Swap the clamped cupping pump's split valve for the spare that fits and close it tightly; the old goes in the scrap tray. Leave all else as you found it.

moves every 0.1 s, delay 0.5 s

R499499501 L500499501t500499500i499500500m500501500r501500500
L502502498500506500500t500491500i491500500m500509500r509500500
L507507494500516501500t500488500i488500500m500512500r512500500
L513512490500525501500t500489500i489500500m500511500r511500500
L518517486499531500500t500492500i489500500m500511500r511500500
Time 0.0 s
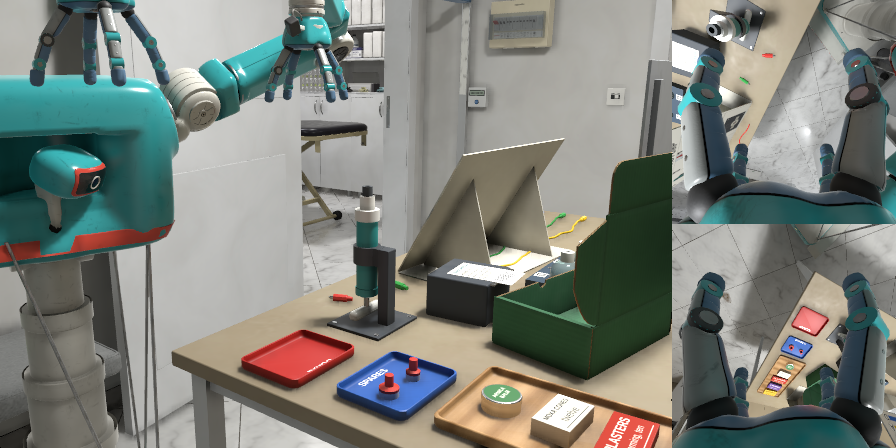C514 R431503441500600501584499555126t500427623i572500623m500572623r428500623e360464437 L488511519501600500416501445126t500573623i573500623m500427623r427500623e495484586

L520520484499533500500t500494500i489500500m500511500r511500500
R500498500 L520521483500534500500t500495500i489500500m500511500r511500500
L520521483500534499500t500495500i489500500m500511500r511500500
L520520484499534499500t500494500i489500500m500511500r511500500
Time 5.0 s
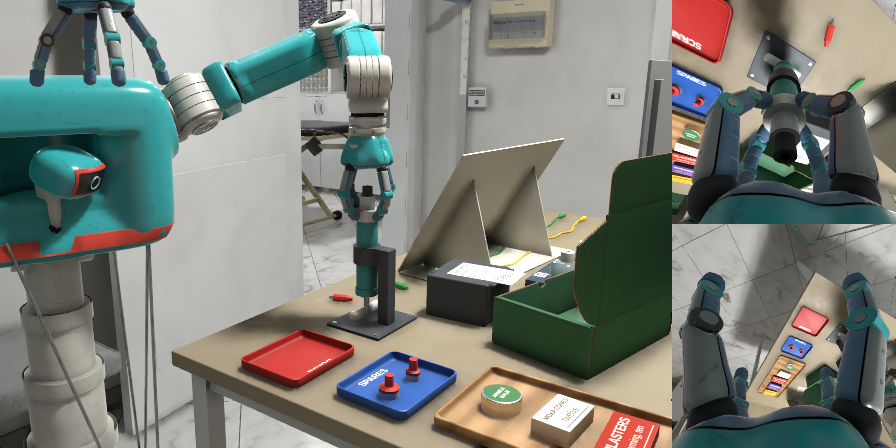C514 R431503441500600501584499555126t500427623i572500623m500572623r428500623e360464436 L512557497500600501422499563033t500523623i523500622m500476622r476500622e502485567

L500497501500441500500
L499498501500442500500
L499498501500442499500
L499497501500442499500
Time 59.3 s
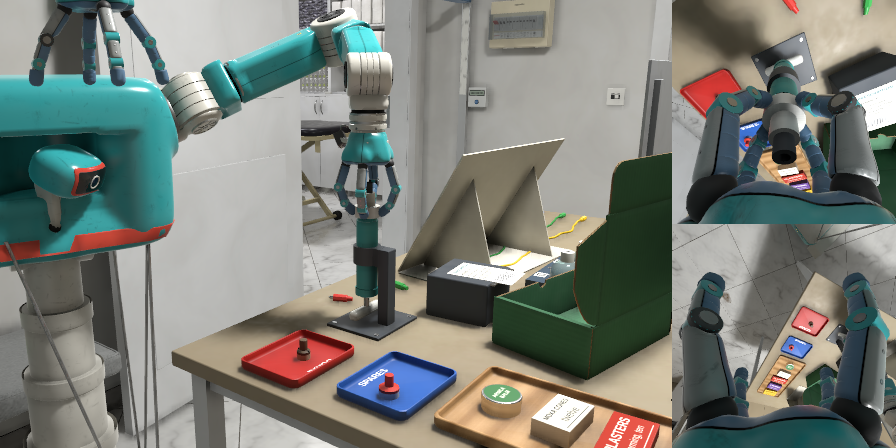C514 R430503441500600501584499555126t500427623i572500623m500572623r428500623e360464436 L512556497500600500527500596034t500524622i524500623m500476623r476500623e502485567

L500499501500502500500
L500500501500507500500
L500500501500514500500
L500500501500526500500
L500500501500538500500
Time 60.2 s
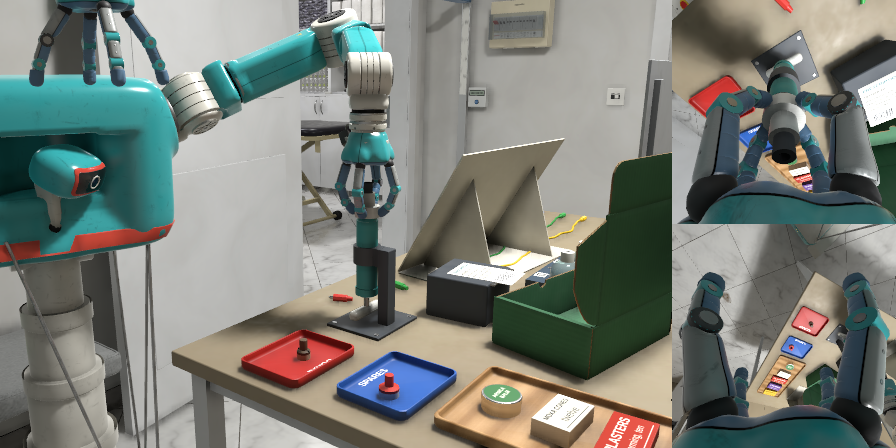C514 R430503441500600501584499555126t500427623i572500623m500572623r428500623e360464436 L512556497500600500548500588034t500524622i524500623m500476623r476500623e502485567

L500500501500555500500
L500500501500555500500
L500500501500555500500
L500500501501555500500e500500499
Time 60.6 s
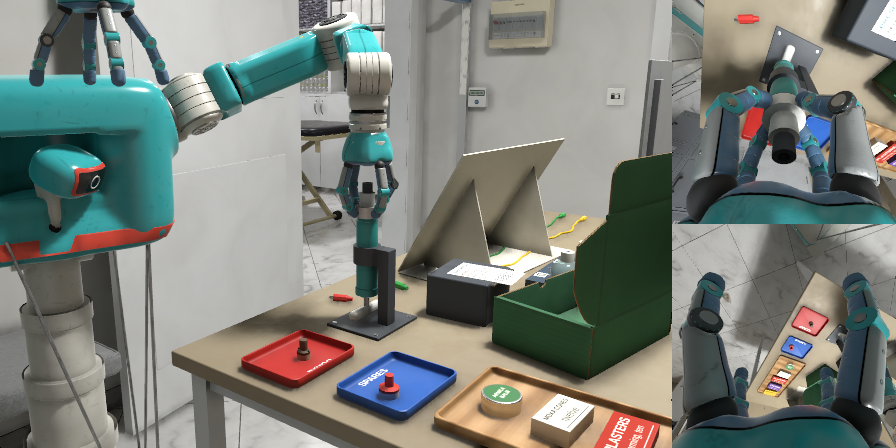C514 R430503441500600501584499555126t500427623i572500623m500572623r428500623e360464436 L512556497500600500598500520034t500524622i524500623m500476623r476500623e502486568

L500500501501555500500
L500500501500555500500
L500500501500555501500
L500500501500555500500
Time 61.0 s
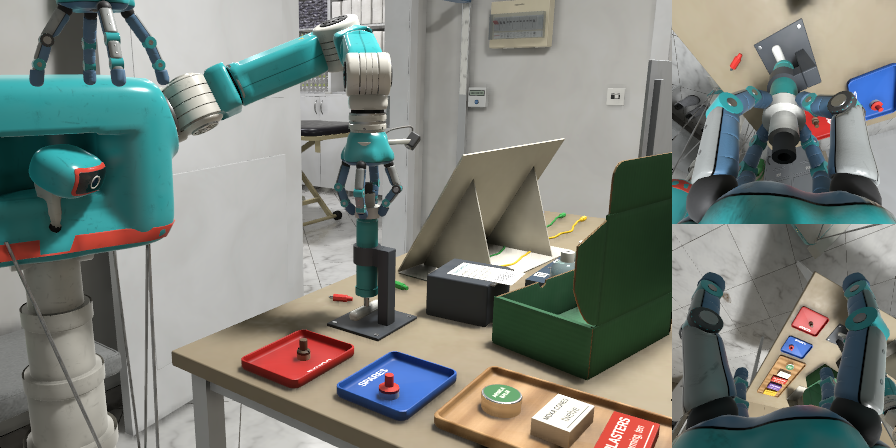C514 R430503441500600501584499555126t500427623i572500623m500572623r428500623e360464436 L512556497500600500587500450034t500524622i524500623m500476623r476500623e503488568

L500500501500555500500e500500500
L500500501500554500500
L500500500500554500500
L500500501500555500500
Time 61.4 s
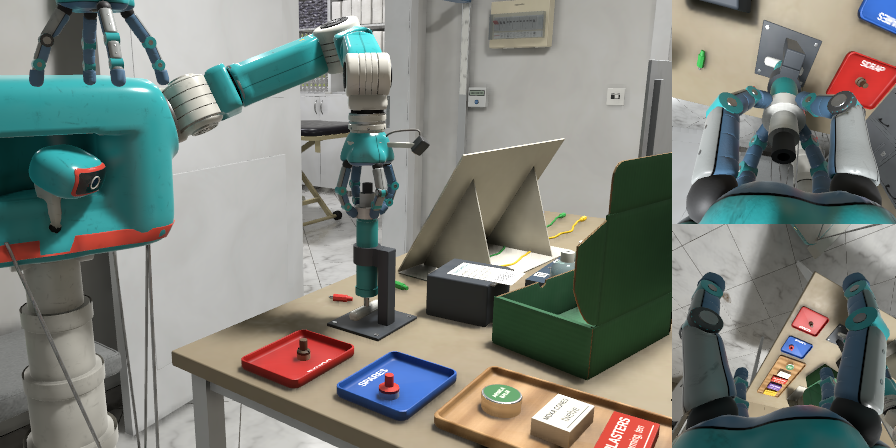C514 R430503441500600501584499555126t500427623i572500623m500572623r428500623e360464436 L512556497500600500511500401034t500524622i524500623m500476623r476500623e503488568

L500500501500555500500
L500500500501555500500e501501498
L500500500501555500500
L500499500500555500500
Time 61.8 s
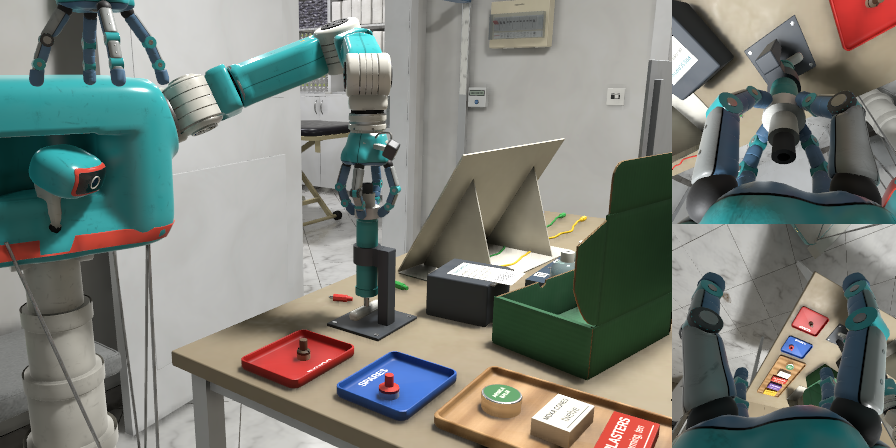C514 R430502441500600501584499555126t500427623i572500623m500572623r428500623e360464436 L512556497500600499442500418034t500524622i524500623m500476623r476500623e503489569

L500499501500554500500e500500500
L500500501500554500500
L500500500500555500500
L500499501500553500500
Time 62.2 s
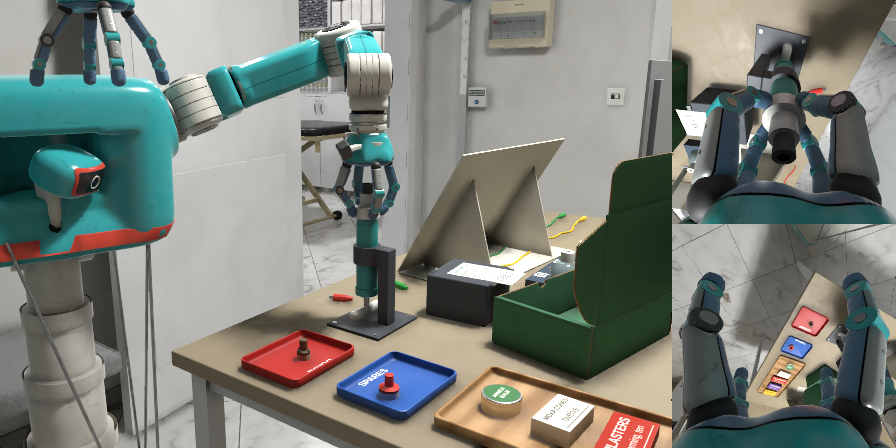C514 R430503441500600501584499555126t500427623i572500623m500572623r428500623e360464436 L512556497500600500400500499034t500524622i524500622m500476623r476500623e504490568

L500499501500548500500
L500500501500537500500e500500498
L500499501500520500500
L500499501500506500500
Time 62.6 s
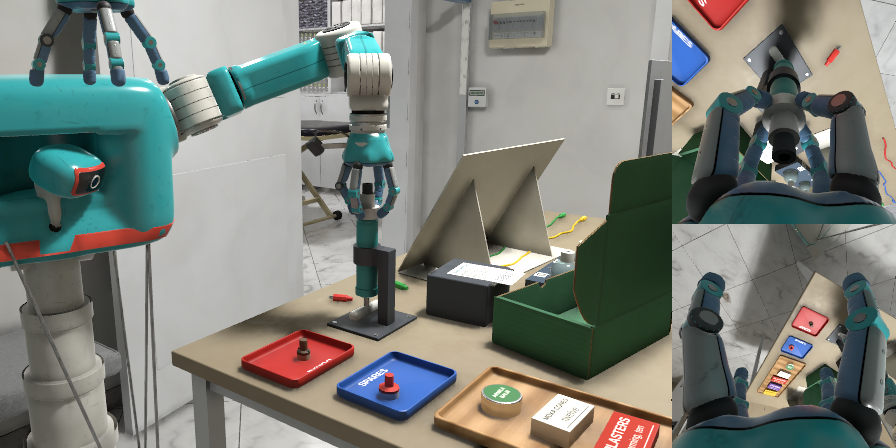C514 R430503441500600501584499555126t500427623i572500623m500572623r428500623e360464436 L512556497500600500431500573034t500524622i524500623m500476623r476500623e504491569

hold
hold
L500499501500498500500t500490496i485501494m500515494r515501494
L500499501500493500500t500498499i496500499m500504499r504500499
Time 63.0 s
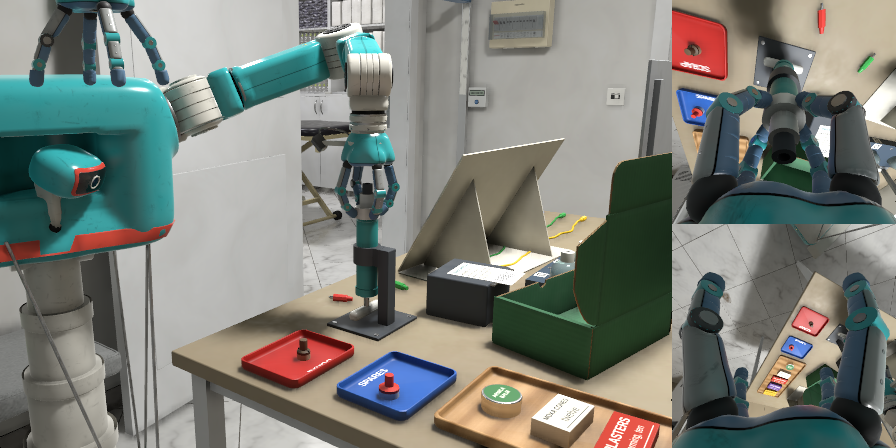C514 R430503441500600501584499555126t500427623i572500623m500572623r428500623e360464436 L512556497500600500469500595034t500524622i524500623m500476623r476500623e504491569

L500500501500480500500t500501500i501500500m500499500r499500500
L500500501500465500500t500502500i502500500m500498500r498500500
L500500501500454500500t500503500i503500500m500497500r497500500
L499499500500448500500t500505500i504500500m500495500r494500500e499497499
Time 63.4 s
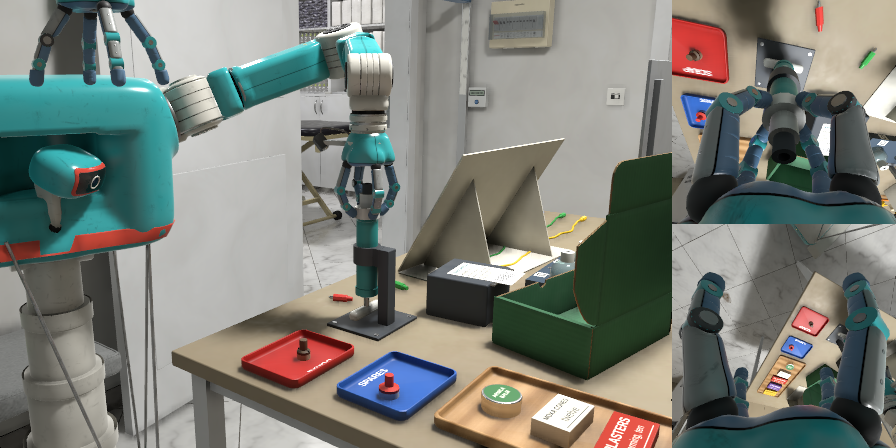C514 R430503441500600501584499555126t500427623i572500623m500572623r428500623e360464436 L512556497500600500468500595034t500524622i524500623m500476623r476500623e504491569

L499498500500445499500i504500500m500495500
L499498500500444499500
L500499501499444500500
L500498501499445500500e499497499
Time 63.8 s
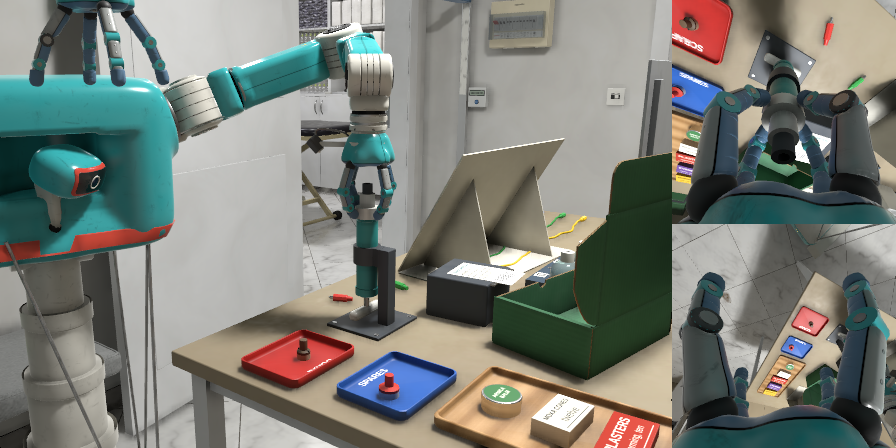C514 R431503441500600501584499555126t500427623i572500623m500572623r428500623e360464436 L513557497499600500421499562041t500527623i528500623m500473623r474500623e504491569

L499498501500445500500
L499498500500445500500
L499499500500444500500
L500499500500444499500e499496499
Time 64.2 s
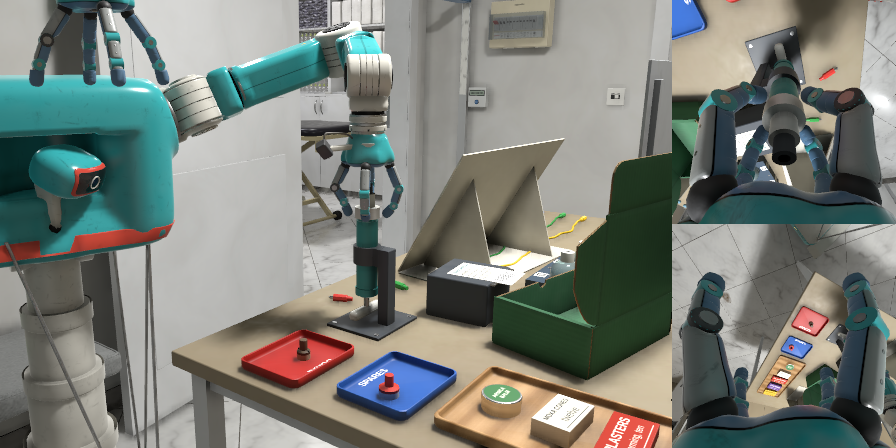C514 R431503441500600501584499555126t500427623i572500623m500572623r428500623e360464436 L513557497500600500402500482048t500531623i531500623m500469623r469500623e504490569

L499498501500445499500
L499498501500445500500
L500499501500444500500
L500499501500444500500e499497499
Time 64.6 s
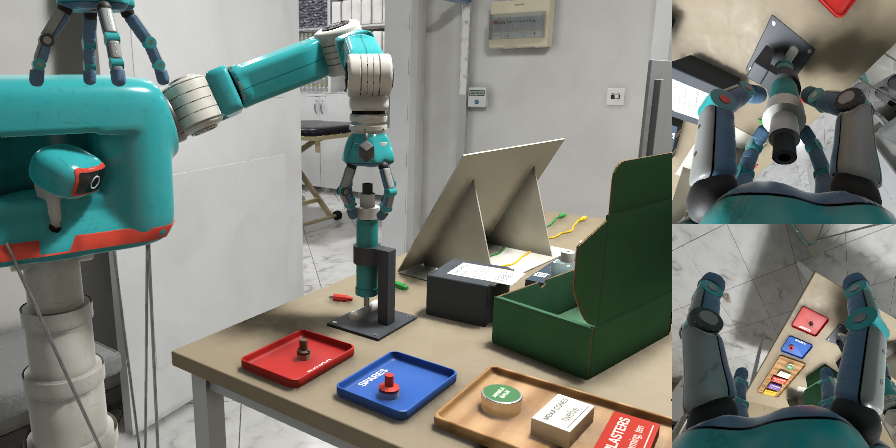C514 R431503441500600501584500555126t500427623i572500623m500572623r428500623e360464436 L512557497500600500448500414049t500531623i531500623m500469623r469500623e504490568

L499498500500445499500
L499498500500445499500
L499499501500444500500
L500499501500444500500e498495499
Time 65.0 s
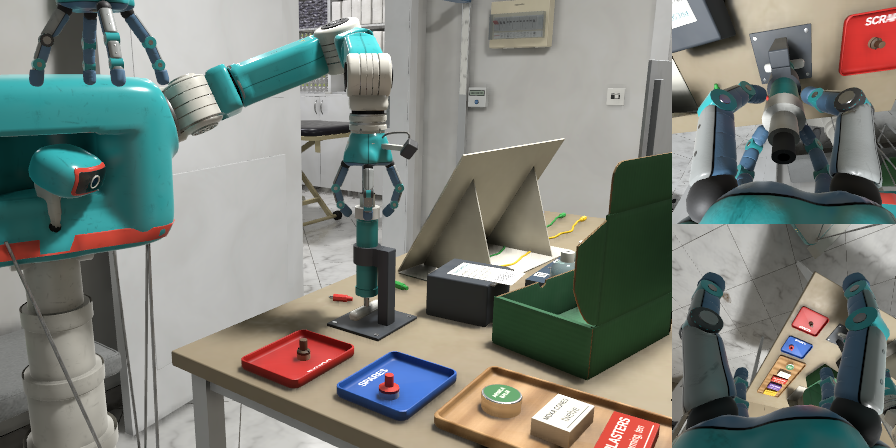C514 R431503441500600501584499555126t500427623i572500623m500572623r428500623e360464436 L512556497500600500520500402049t500531623i531500623m500469623r469500623e503489568

L500498501500445499500
L499498500500444499500
L499499501500444500500
L500499501500445500500
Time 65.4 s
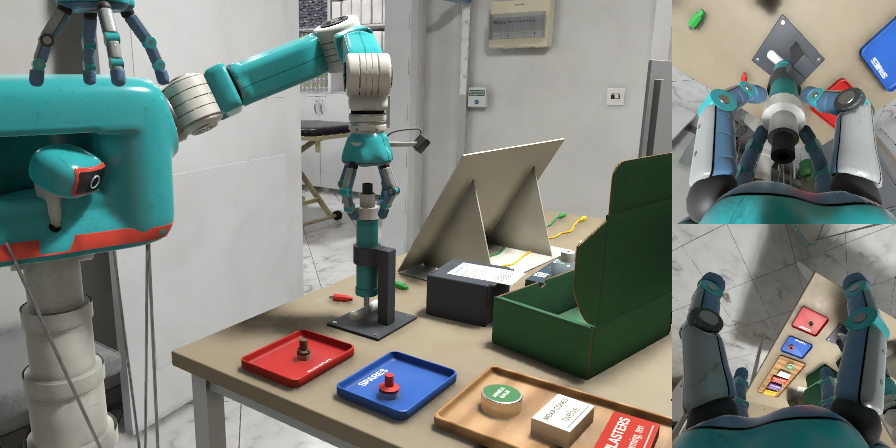C514 R431503441500600501584499555126t500427623i572500623m500572623r428500623e360464436 L512556497500600500586500450049t500531623i531500623m500469623r469500623e503488568

L500499500500445500500e499496499
L499498500500445500500
L499498500500450500500
L500499501500459500500
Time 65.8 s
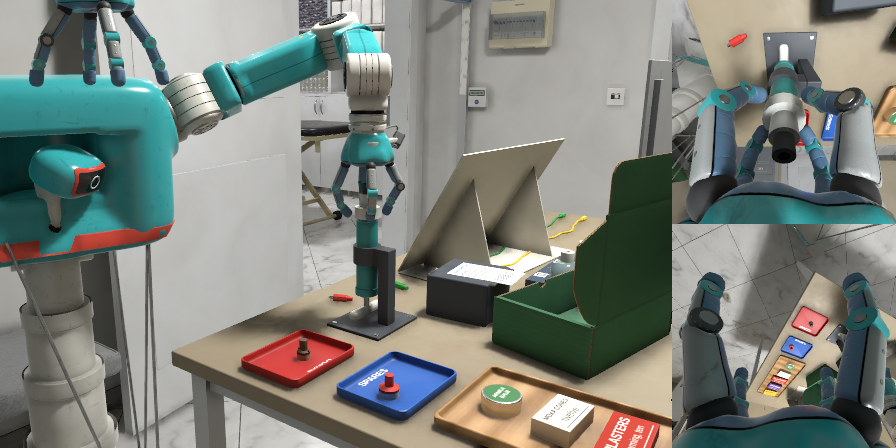C514 R431503441500600501584499555126t500427623i572500623m500572623r428500623e360464436 L512556497500600500591500541049t500531623i531500623m500469623r469500623e503486567

L500499501500476499500
hold
L499499501500499500500
hold
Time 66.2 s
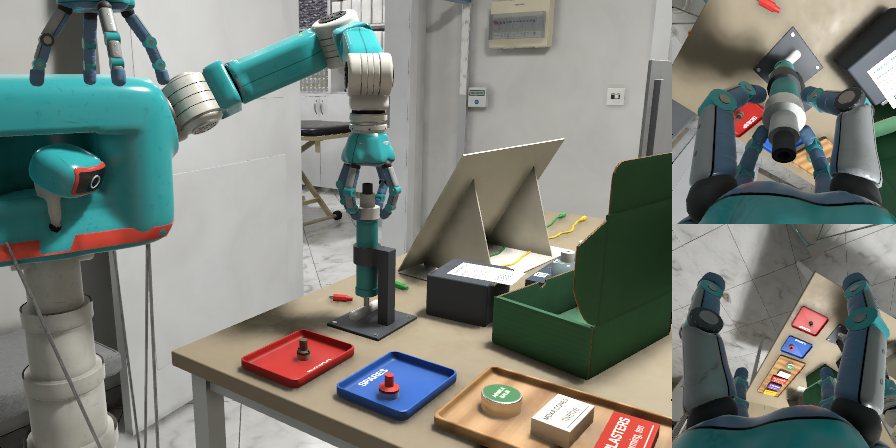C514 R431503441500600501584499555126t500427623i572500623m500572623r428500623e360464436 L512556497500600500543500590049t500531623i531500623m500469623r469500623e502485567

Lt500497501i496500500m500505500r504500500
L499498500500503500500t500496501i495500500r505500500
L499498500500505500500t500496500i495500500m500506500r505500500
L500499501500506500500t500494500i495500500m500506500r505500500
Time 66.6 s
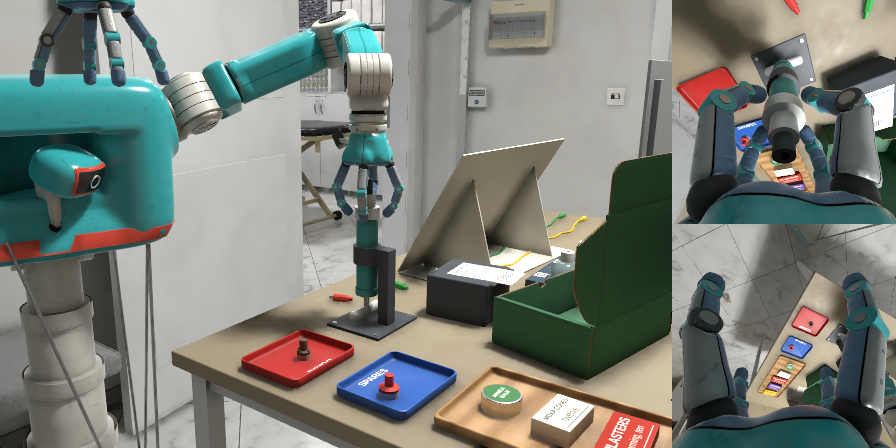C514 R431503441500600501584499555126t500427623i572500623m500572623r428500623e360464436 L512556497500600501523499597049t500531623i531500623m500469623r469500623e502485567

L500499501500509500500t500494500i495500500m500506500r505500500
L500498501500522500500i495500500m500501500r505500500e499498500
L500499501500535500500t500497499i496500499m500505498r504500499
L499499500500546500500t500493497i490500496m500512495r510500496
L499499500500552500500t500489495i484500493m500518493r516500493
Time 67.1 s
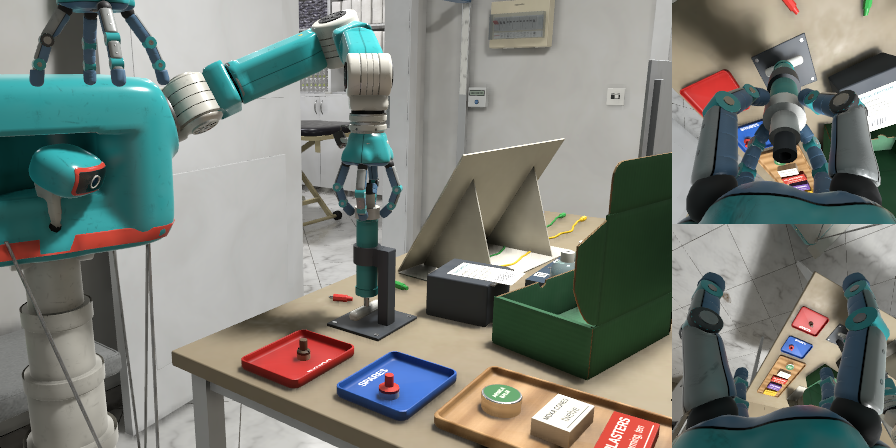C514 R431503441500600501584499555126t500427623i572500623m500572623r428500623e360464436 L512556497500600501529499596039t500526623i526500623m500474623r474500623e502485567

L500499501500555501500t500487494i483500492m500519492r517500492
L500499501500555501500m500518492e500501501
L500498501500555500500
L499498501500555500500i484500493
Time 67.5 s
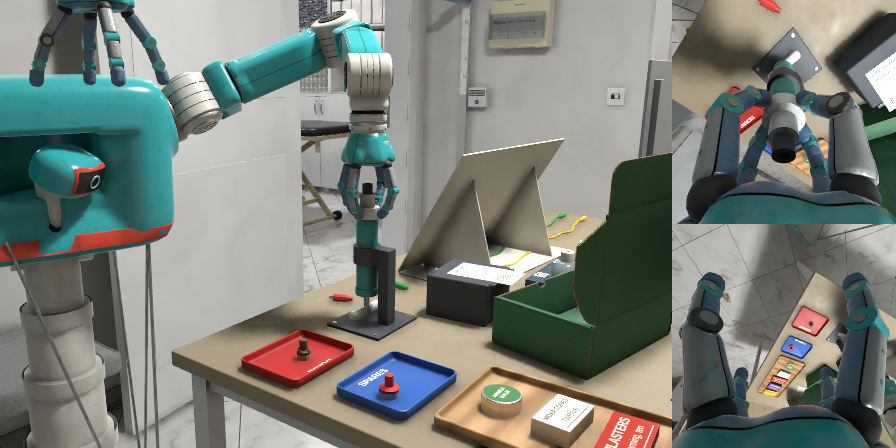C514 R431503441500600501584499555126t500427623i572500623m500572623r428500623e360464436 L512556497500600501577499563035t500524624i525500623m500476623r476500623e502486567

L500498501500556500500
L500498501500555500500e500500501
L500498501499555500500
L500498501500555500500
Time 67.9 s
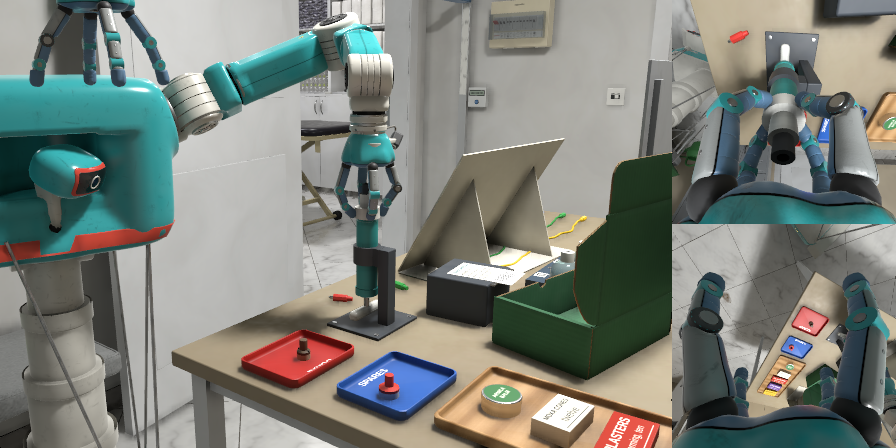C514 R431503441500600501584499555126t500427623i572500623m500572623r428500623e360464436 L512556497500600501600500496034t500524623i524500623m500476623r476500623e503487567

L500498501500555500500
L500498501500555500500
L500498501500555500500e500500500
L500498501500555500500
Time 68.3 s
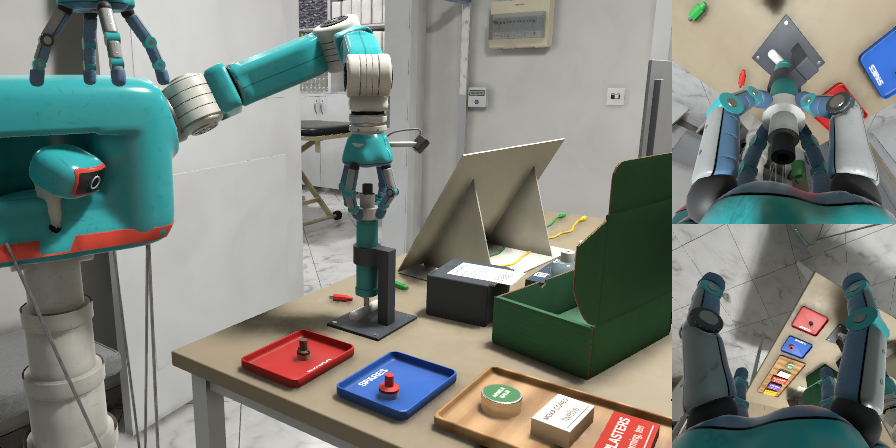C514 R431502441500600501584499555126t500427623i572500623m500572623r428500623e360464436 L512557497500600500564500423034t500524623i524500623m500476623r476500623e503488568

L500498501500556500500
L500498501500556500500
L500498501500555500500
L500498501500555500500e500499499
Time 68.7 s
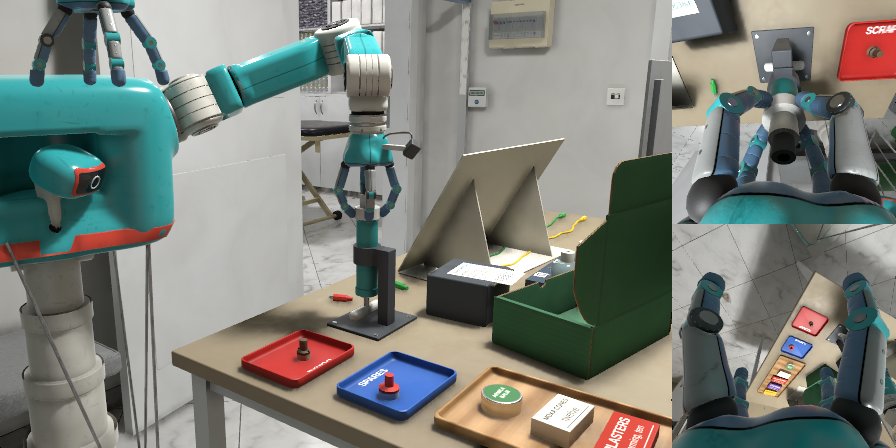C514 R431503441500600501584499555126t500427623i572500623m500572623r428500623e360464436 L512557497500600500485500401034t500524623i524500623m500476623r476500623e503489568

L500498501501555500500
L500498501501555500500
L500498501500555500500
L500498501500555500500
